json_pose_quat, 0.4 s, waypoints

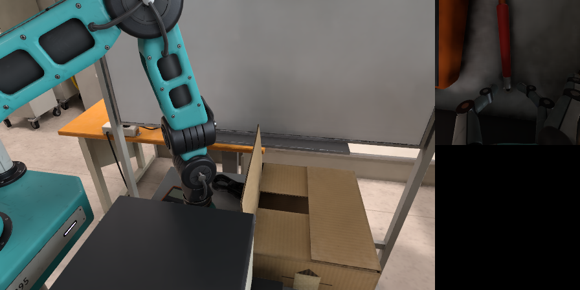R 349 239 711, 0 0 -100, 97 25 0, 29, tips 0 -23 121, 19 86 108, 0 21 123, -19 86 108. Camera 509 -192 1270, -21 82 -53, 97 23 -4
{"arm": {"position": [0.349, 0.239, 0.711], "rotation": [0.002, 0.612, 0.791, 0.001], "gripper": 0.029, "thumb": [0.000, -0.023, 0.121], "index": [0.019, 0.086, 0.108], "middle": [0.000, 0.021, 0.123], "ring": [-0.019, 0.086, 0.108]}}

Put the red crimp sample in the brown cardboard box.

{"arm": {"position": [0.349, 0.239, 0.700], "index": [0.019, 0.087, 0.108], "ring": [-0.019, 0.087, 0.108]}}
